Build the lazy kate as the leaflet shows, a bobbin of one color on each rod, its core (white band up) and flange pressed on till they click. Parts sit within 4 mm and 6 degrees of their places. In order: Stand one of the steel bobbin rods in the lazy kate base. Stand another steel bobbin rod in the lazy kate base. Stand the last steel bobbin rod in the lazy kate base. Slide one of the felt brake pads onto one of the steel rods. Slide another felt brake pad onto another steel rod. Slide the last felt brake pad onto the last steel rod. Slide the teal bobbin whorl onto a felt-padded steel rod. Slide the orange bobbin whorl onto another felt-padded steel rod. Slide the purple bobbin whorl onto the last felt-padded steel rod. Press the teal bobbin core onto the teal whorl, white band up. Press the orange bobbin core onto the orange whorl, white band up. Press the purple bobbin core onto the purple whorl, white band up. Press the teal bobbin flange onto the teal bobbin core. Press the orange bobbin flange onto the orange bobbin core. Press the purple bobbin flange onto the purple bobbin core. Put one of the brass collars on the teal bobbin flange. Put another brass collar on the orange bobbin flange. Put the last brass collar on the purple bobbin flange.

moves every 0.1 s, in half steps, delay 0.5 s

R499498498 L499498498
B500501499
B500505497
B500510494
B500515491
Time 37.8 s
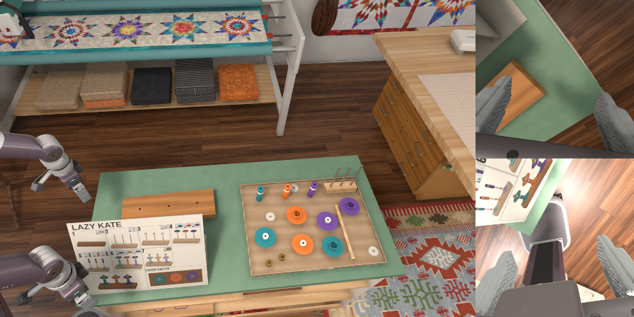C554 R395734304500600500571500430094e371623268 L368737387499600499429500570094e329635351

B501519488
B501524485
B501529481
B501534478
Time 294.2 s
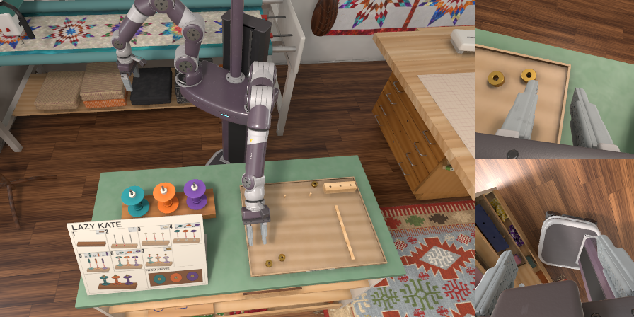C554 R383751545500600500515500599094e434648547 L529771349511571431401500484038e527681435

hold
hold
hold
hold
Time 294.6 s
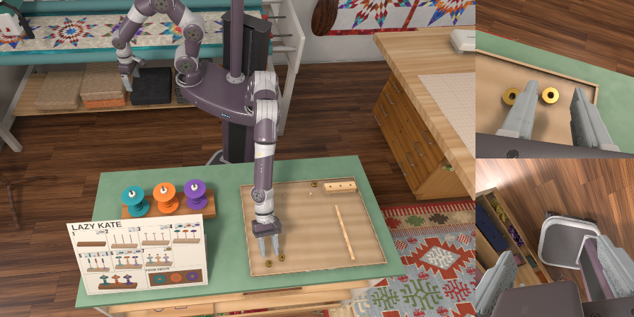C554 R383751545500600500515500599094e434648547 L537776344515571431402500479038e529685432

hold
L499498504
hold
hold
hold
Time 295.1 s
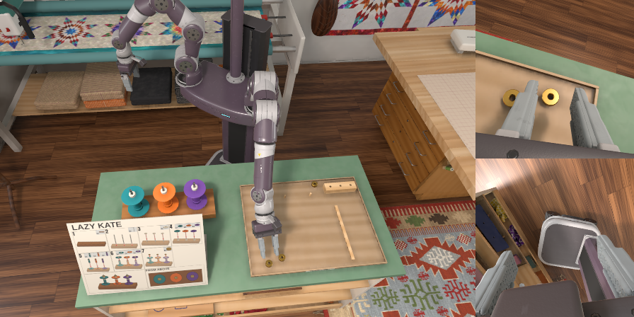C554 R383751545500600500515500599094e434648547 L537776343515571431402500479038e529685432

L505518489
L508540475
L508546475
L504538483
L502532492
L501526496
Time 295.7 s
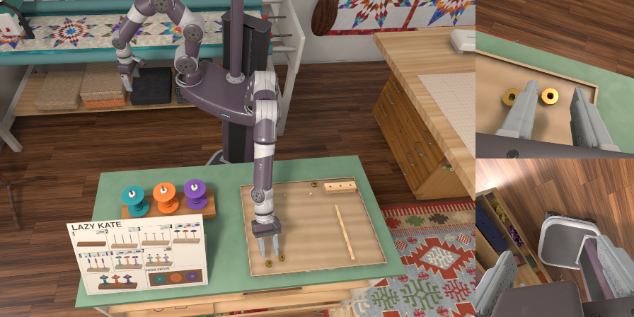C554 R383751545500600500515500599094e434648547 L536776343515571431402500479038e529687431

L500516500
hold
hold
L502496500500500500462
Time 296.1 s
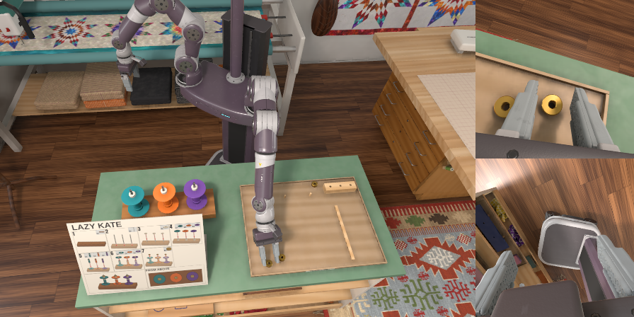C554 R383751545500600500515500599094e434648547 L538786339515571431402500479038e530696427

hold
hold
hold
hold
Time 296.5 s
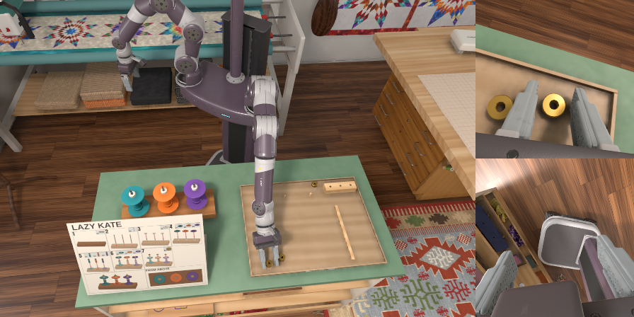C554 R383751545500600500515500599094e434648547 L538789338515571431402500479038e530698427

hold
L497466503
L490434508
L469410515500504500500
L449408522500506500500
L430414530500508500500
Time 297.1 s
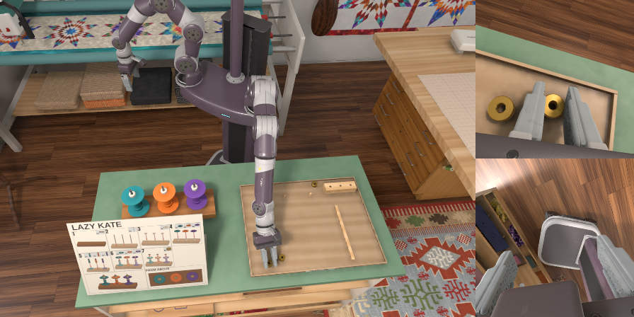C554 R383751545500600500515500599094e434648547 L538789338515571431402500479024e530698427

L414428536500510500500
L405444540500510500500
L398454542501512502500
L396460542501512502500
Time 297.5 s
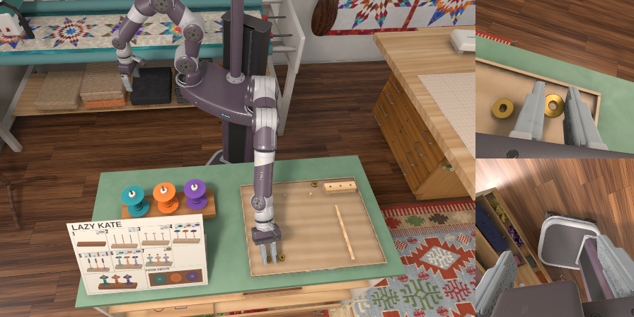C554 R383751545500600500515500599094e435648547 L534776340514571431402500481024e527684431

L396466544500512500500
L394470543500512500500
L394470543502512500500
L394470545502514500500
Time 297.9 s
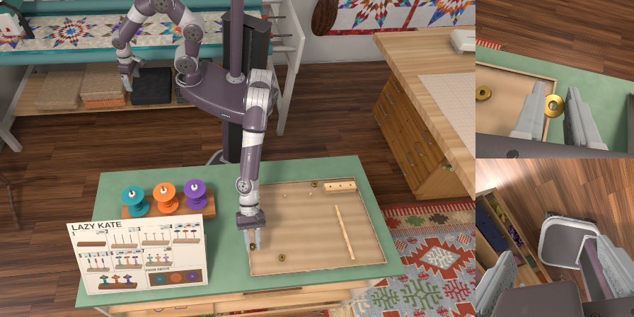C554 R383752545500600500515500599094e434648547 L516762347510570430401500487024e518672438

L394470545500514502500
L394468545500512502500
L395470546500512500500
L394470545500514500500
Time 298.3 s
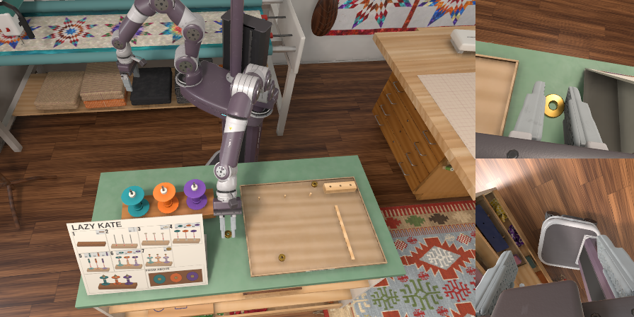C554 R383752545500600500515500599094e435648547 L493755355503571429400500496024e508666445

L394470543500514502500
L396470544500512502500
L398470544500512500500
L397470546500512500500
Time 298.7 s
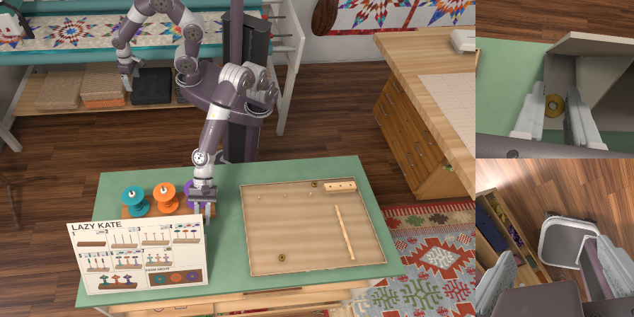C554 R383752545500600500515500599094e435648547 L471749364497571429400500504024e499663451

L397470546501512502500
L397474546500512502500
L398478544500514502500
L403486541500512502500
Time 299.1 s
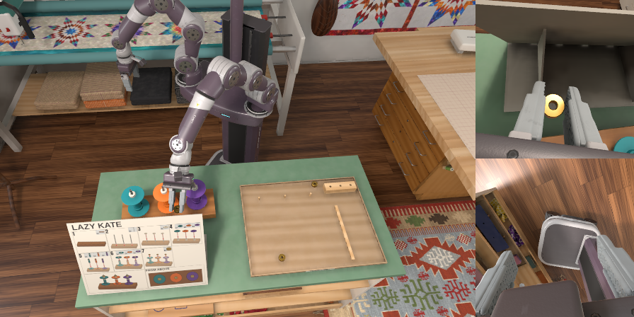C554 R383752545500600500515500599094e435648547 L448743373491571430401500513024e491663457

L414496538500510502500
L441510528500508500500
L467518516
L488514505500502502500
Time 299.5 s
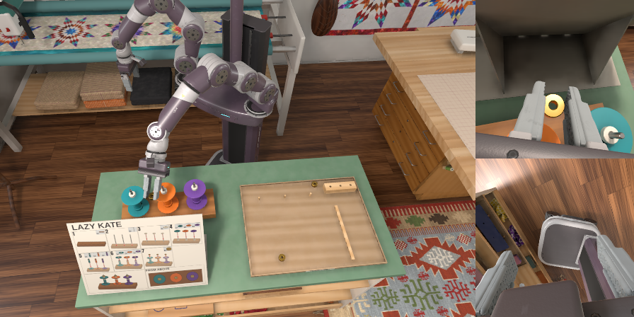C554 R383752545500600500515500599094e435648547 L426738383485571431402500522024e482666462

hold
L504498501
hold
hold
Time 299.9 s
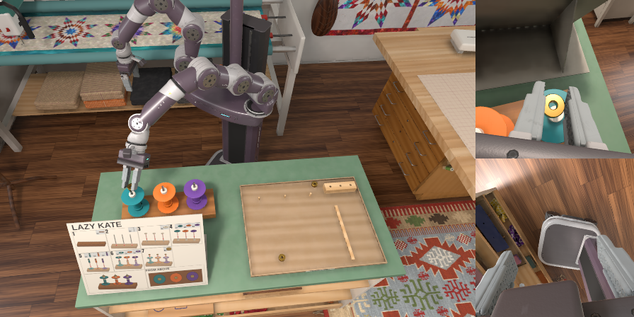C554 R382752545500600500515500599094e435648547 L410739390481571433404501528024e475672464

hold
L504498499
L507498498
L506498500
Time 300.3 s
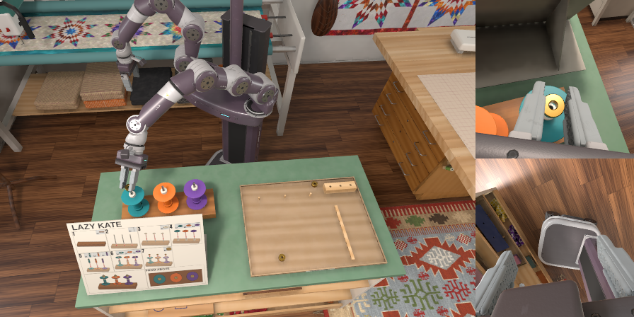C554 R383752545500600500515500599094e435648547 L409740390480571433404500528024e475673464

hold
hold
hold
L501504502
L503508503
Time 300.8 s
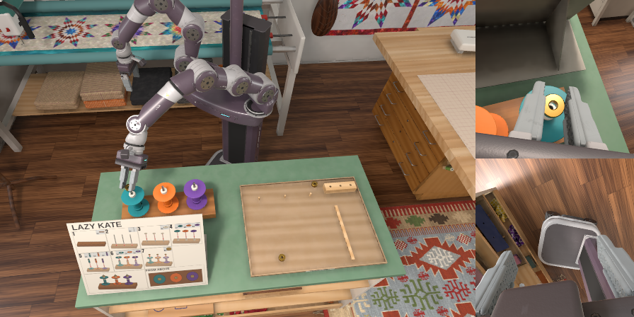C554 R383752545500600500515500599094e435648547 L409740390480571433404500528024e475673464

L503510503
L504508501
L502508500
L502508500
hold
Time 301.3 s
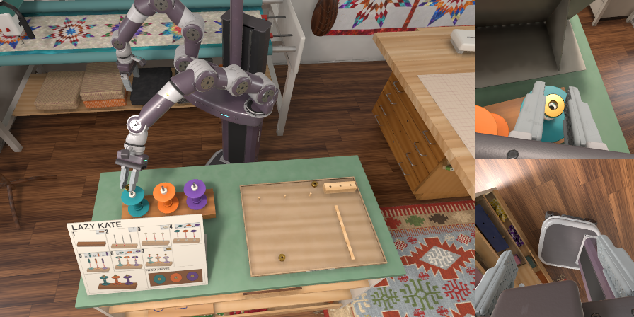C554 R383752545500600500515500599094e435648547 L409741390480571433404500528024e474673464

L504500501
hold
hold
L502510500
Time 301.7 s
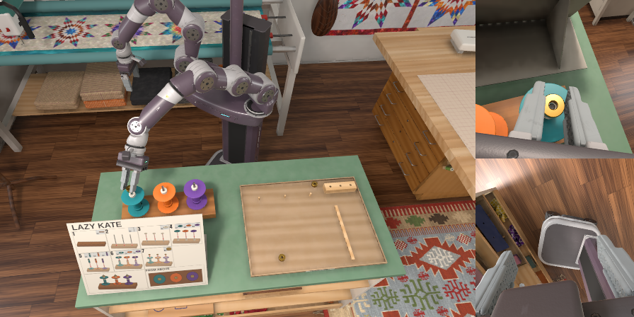C554 R383752545500600500515500599094e435648547 L409743390480571433404500528024e474674464

L500522500
L500526500
L502520500
L504512501
hold
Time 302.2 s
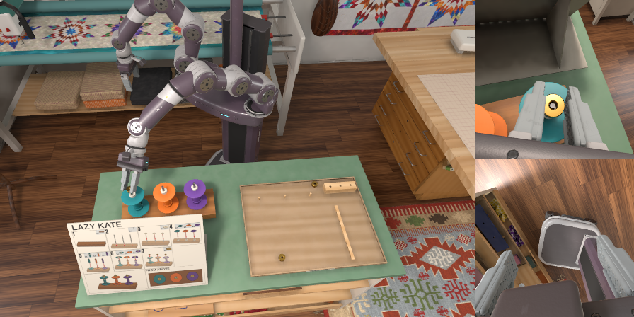C554 R383752545500600500515500599094e435648547 L409744390480571433404500528024e474674464

hold
hold
L502500500500500500516
hold
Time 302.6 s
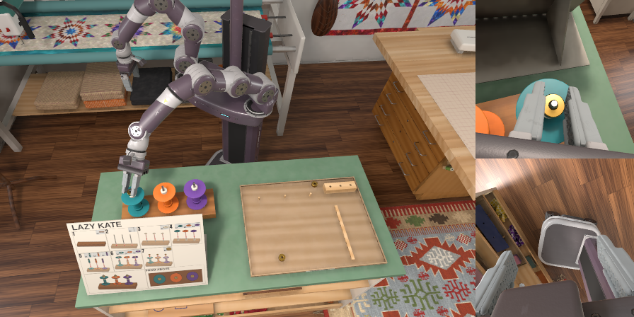C554 R383752545500600500515500599094e435648547 L409749390480571432404500528024e473677463

hold
hold
L504492501
L504474501
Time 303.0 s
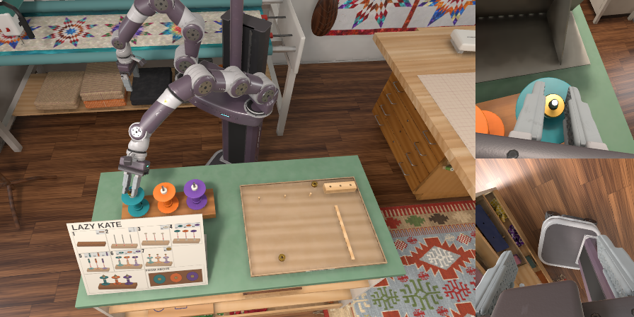C554 R383752545500600500515500599094e435648547 L409749390480571432404500528029e472677463

L504454501
L504448501
L504456499
L504474499
hold
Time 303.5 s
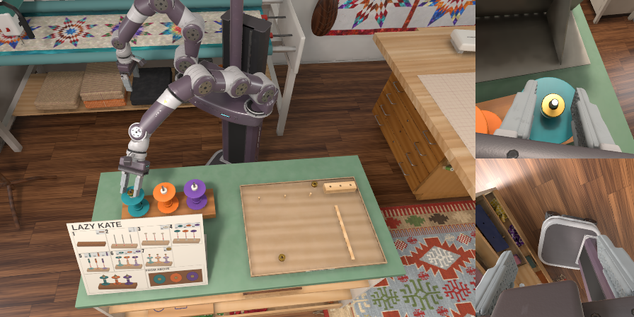C554 R383752545500600500515500599094e435648547 L409749390480571432404500528040e473676463

hold
hold
L535500490500496500500
L569504480500492500500
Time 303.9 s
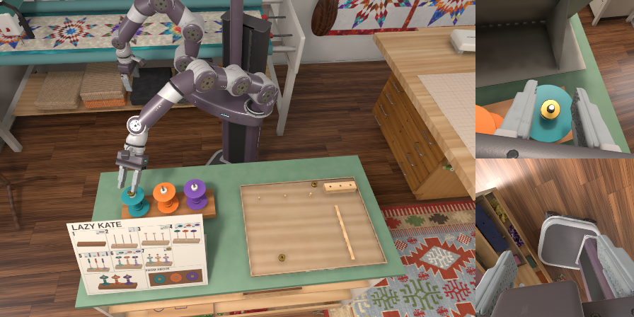C554 R383752545500600500515500599094e435648547 L409740390480571432404500529040e475672464

L596506473500490500500
L610510466500488500500
L616512466500486500500
L616514466500486500500
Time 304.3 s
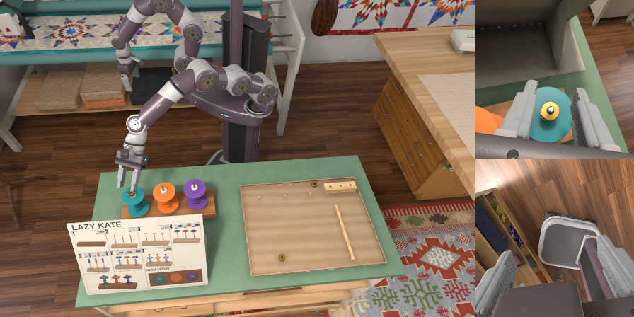C554 R382752545500600500515500599094e435648547 L411740389481571432404500527040e476671464

L616516468500486498500
L616518468500484498500
L614520467500484500500
L614520467500486500500
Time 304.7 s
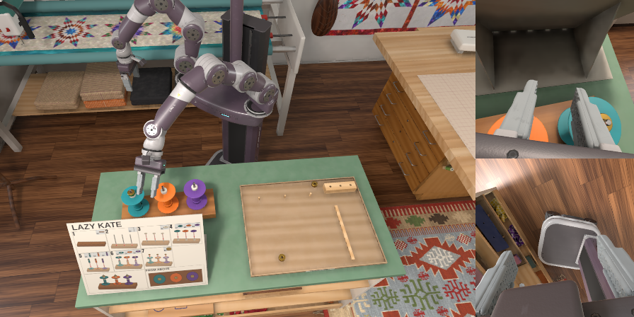C554 R383752545500600500515500599094e434648547 L433742382486571431402500520040e486664461

L614522467500486500500
L616524468500486500500
L615528470500484498500
L613528471500484498500
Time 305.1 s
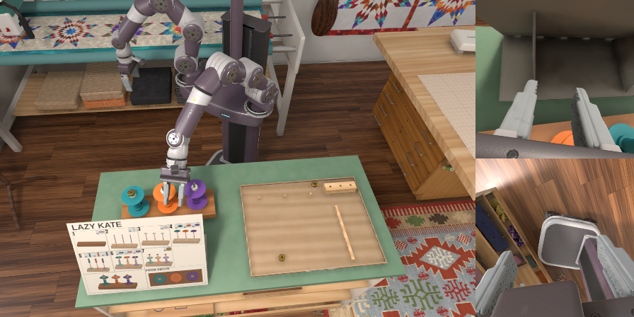C554 R383752545500600500515500599094e434648547 L456746375493571430400500509040e495661458

L611528471500486500500
L611530471500486500500
L611534471500486498500
L611534471499486498500
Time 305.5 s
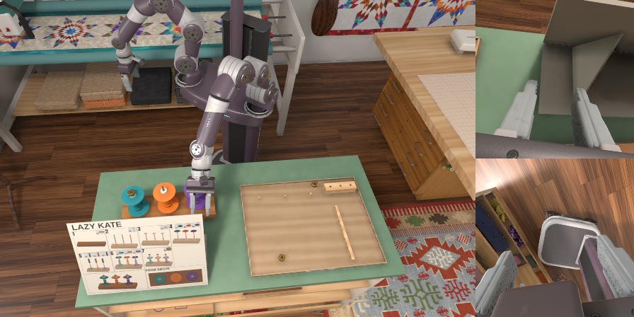C554 R383752545500600500515500599094e434648547 L480751368500571429400499499040e504662453

L609534470498486500500
L608536472500486500500
L608538472500486500500
L606540471498486500500
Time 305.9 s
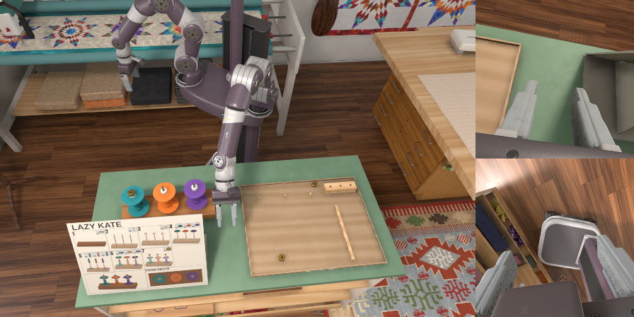C554 R383752545500600500515500599094e434648547 L504758362507571430401500489040e514666447

L602538472498488500500
L595536477499488498500
L577530482499490498500
L555522487498494500500
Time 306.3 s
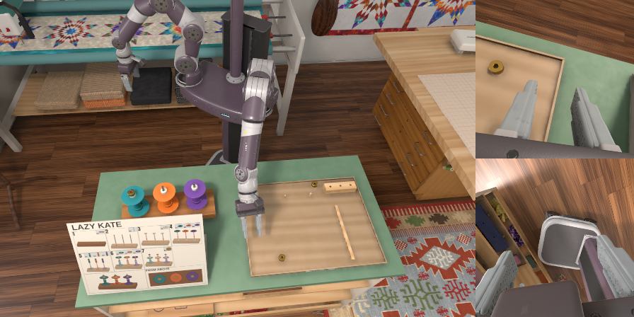C554 R383752545500600500515500599094e434648547 L526766355514571431402500480040e524673441

L529510493
L509500498498498500500
hold
hold
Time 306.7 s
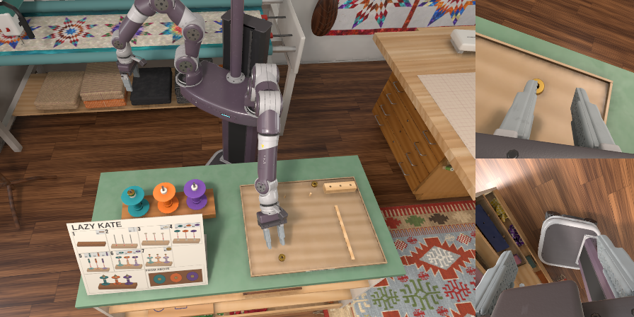C554 R383751545500600500515500599094e434648547 L546775350520571433404500472040e533682436

hold
hold
L498498501
hold
